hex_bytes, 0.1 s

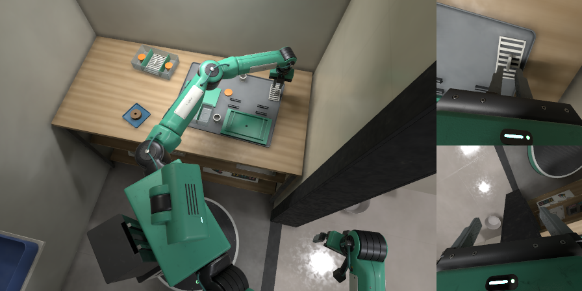R 363 922 25, 0 100 0, -90 0 44, 110. L 292 1139 815, 0 100 0, 98 0 -22, 22. Base. Camera 2014, -1 92 39, 100 1 0

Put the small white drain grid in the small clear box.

80080080080080080000080D7F984B800800800CC7800800800
